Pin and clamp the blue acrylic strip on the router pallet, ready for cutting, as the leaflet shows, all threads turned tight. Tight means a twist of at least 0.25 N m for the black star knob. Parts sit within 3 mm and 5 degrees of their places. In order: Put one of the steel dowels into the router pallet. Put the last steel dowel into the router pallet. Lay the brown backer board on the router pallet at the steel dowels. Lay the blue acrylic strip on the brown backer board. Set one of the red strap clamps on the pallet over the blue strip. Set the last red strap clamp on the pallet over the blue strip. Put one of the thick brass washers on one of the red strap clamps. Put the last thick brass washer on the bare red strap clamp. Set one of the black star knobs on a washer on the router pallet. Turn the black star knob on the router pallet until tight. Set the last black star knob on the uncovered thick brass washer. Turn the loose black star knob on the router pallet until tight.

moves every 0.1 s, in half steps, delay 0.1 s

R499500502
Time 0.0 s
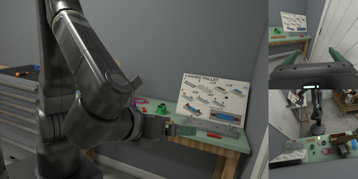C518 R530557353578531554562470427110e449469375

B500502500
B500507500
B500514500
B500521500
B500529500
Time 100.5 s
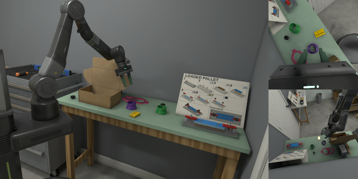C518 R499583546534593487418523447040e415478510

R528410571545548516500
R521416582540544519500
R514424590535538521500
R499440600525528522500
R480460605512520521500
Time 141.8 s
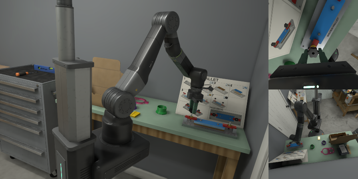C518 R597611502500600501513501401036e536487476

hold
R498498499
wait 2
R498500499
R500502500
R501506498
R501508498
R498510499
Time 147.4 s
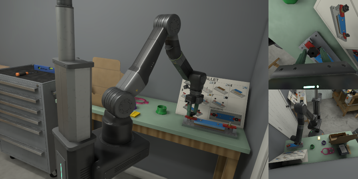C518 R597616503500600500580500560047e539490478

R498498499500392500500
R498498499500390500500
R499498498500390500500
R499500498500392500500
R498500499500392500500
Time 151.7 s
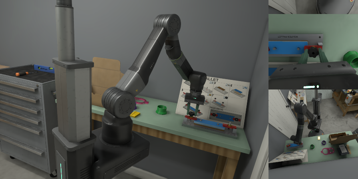C518 R597616502500600500413500549035e539490478

R499500502500608500500
R499500502500608500500
R499500502501610498500
R500500500501610498500
R500500500500608500500
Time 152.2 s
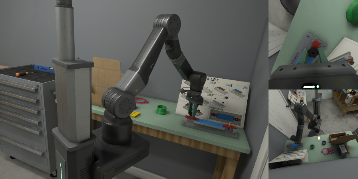C518 R597616502500600500485500599035e539490478

R500500500500608500500
R500500500500608500500
R500500500500608500500
R500500500500610500500
R500500500500610500500
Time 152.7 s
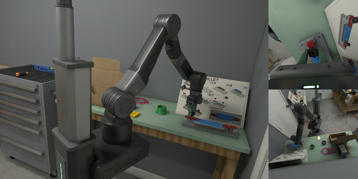C518 R597616502500600500576500565035e539490478

R498500499500608500500
R498500499500608500500
R498500499500606500512
R498500499500588500500
R498500499500562500500
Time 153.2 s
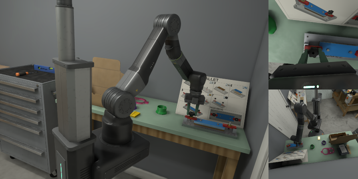C518 R597616502500600500596500471035e539490478

R498500499500512500500
R498498499500462500500
R498498499500424500500
R498498499500402500500
R499498498500394500500
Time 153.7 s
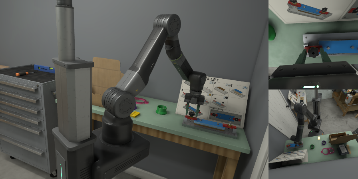C518 R597616503500600500597500474047e539490478

R499498498500392500500
R498498499500390500500
R498498499500390500500
R498498499500392500500
R498500499500392500500
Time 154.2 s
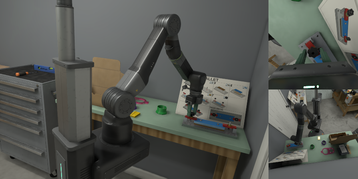C518 R597616503500600500573500568047e539490478

R498500499500392500500
R498498499500392500500
R499498498500392500500
R499498498500392500500
R498500499500392500500
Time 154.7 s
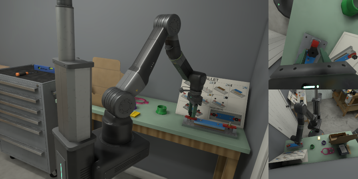C518 R597616502500600500481500598047e539490478

R498498499500392500500
R498498499500392500500
R498498499500390500500
R498500499500390500500
R498500499500392500500
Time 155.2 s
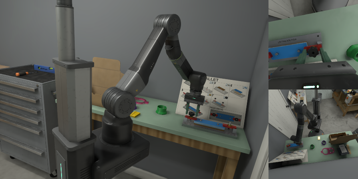C518 R597616502500600500407500536047e539490478

R498498499501392498500
R498498499501392498500
R499498498500392500500
R501500498500392500500
R500498500500392500500
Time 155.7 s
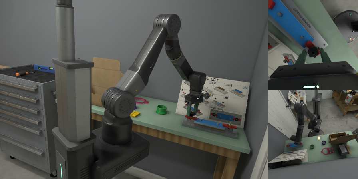C518 R597616502500600500420500440047e539490478

R498498499500392500500
R496498499500392500500
R498500499500394500482
R498498499500410500500
R498498499500434500500
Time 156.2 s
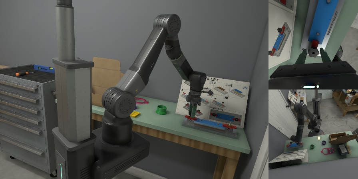C518 R597616503500600500507500400047e539490478

R498498499500464500500
hold
hold
hold
hold
R498500499502526501490
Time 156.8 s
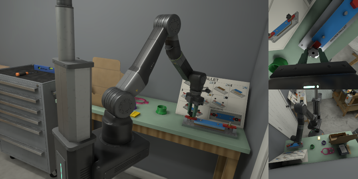C518 R597616502500600499538499407036e539490478

R498500499502554499500
R498500499501580498500
R498500501500598500500
R498500501500608500500
R498500499500610500500
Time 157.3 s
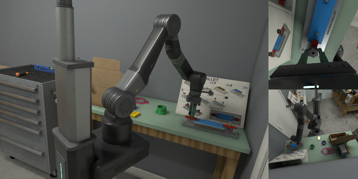C518 R597616502500600500485500401036e539490478

R498500499500608500500
R498500499501608498500
R498500501500608500500
R498500501500610500500
R498500501501610498500
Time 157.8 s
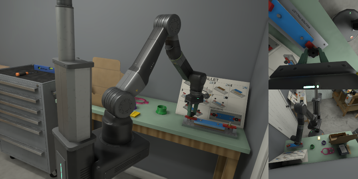C518 R597616502500600500408500461036e539490478

R498500499500608500500
R500500500500608500500
R500500500500608500500
R500500500500608500500
R498500501500610500500
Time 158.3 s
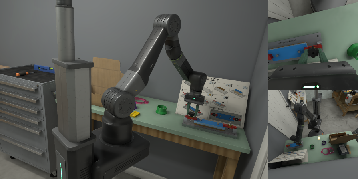C518 R597616502500600500418500557036e539490478

R498500501500610500500
R498500499500608500500
R500500500500608500500
R500500500500608500500
R498500499500608500500
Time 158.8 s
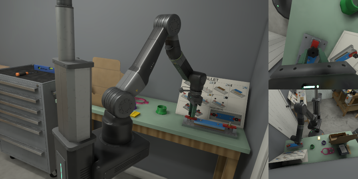C518 R597616502500600500505500600036e539490478

R498500499500610500500
R498500499500610500500
R498500499500608500500
R498500499500608500500
R498500499500608500500
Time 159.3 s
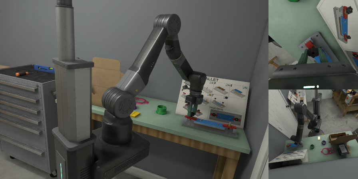C518 R597616502500600500592500540036e539490478

R498500499500608500500
R498500499500606500511
R498500499500590500500
R498500499500562500500
R498500499500512500500
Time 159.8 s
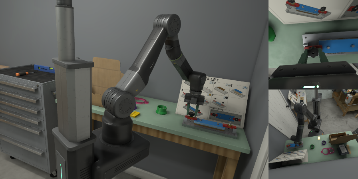C518 R597617502500600500588500452036e539490478

R498500499500462500500
R498498499500424500500
R498498499500402500500
R498498499500392500500
R498498499500392500500
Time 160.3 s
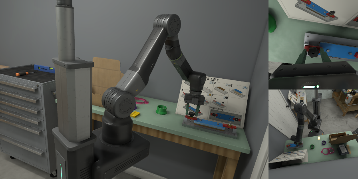C518 R597617502500600500600500494047e539490478

R498498499500392500500
R498498499500392500500
R500498500500392500500
R501498498500392500500
R499500498500390500500
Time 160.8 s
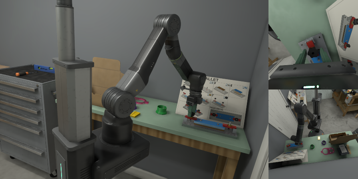C518 R597617503500600500558500581047e539490478

R496500499500390500500
R498498499500392500500
R498498499500392500500
R498498499500392500500
R498500499498392499500
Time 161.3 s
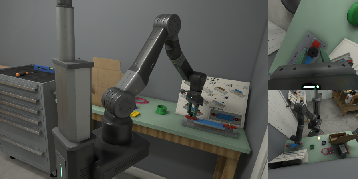C518 R597617503500600500462500592047e539490478

R498498499500392500500
R498498499500392500500
R499498498500392500500
R499500498500390500500
R498500499500392500500
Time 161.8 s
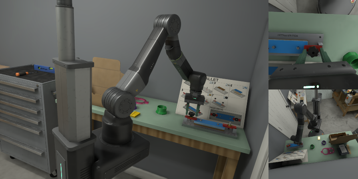C518 R597617503500600500401500517047e539490478

R498498499500392500500
R498498499500392500500
R498498499501392498500
R498500499501392498500
R498498499500390500500
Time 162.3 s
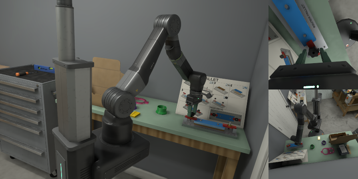C518 R597617503500600500441500419047e539490478

R499498498500390500500
R499498498500396500482
R498498499500412500500
R500498500500434500500
R498500499500464500500
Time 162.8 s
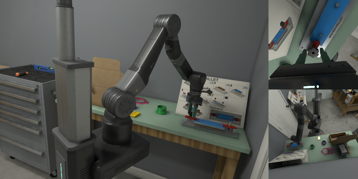C518 R597616502500600500522500403047e539490478

R498500499500488500500
hold
hold
R498500499500500500490
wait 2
R498500499500526500500
R498500499500554500500
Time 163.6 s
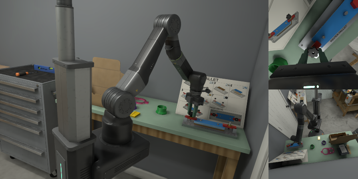C518 R597616502500600500536500407035e539490478

R498500499500580500500
R498500499500598500500
R498500499500606500500
R498500501500608500500
R498500501500608500500
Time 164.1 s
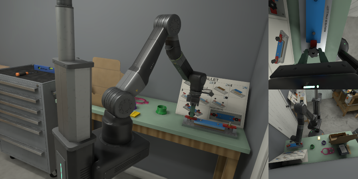C518 R597617502500600500465500406035e539490478

R498500501500608500500
R498500501500610500500
R498500501500610500500
R498500501500608500500
R498500501500608500500
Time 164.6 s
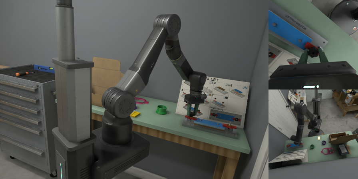C518 R597617502500600500402500481035e539490478

R499500502500608500500
R499500502500608500500
R499500502500608500500
R499500502500610500500
R499500502500610500500
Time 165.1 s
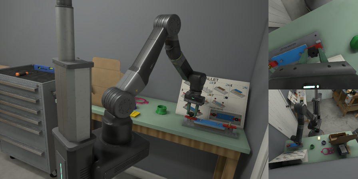C518 R597617502500600500431500572035e539490478

R499500502500608500500
R500500500501608498500
R500500500501608498500
R500500500501608498500
R500500500500610500500
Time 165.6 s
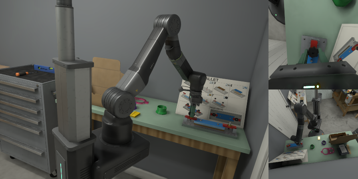C518 R597617502500600500525500597035e539490478

R500500500500610500500
R500500500500608500500
R500500500500608500500
R498500499500608500500
R498500499500608500500
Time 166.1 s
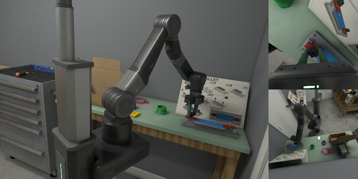C518 R597617502500600500598500520035e539490478

R498500499500606500512
R498500499500590500500
R498500499500562500500
R498500499500512500500
R498500499500462500500
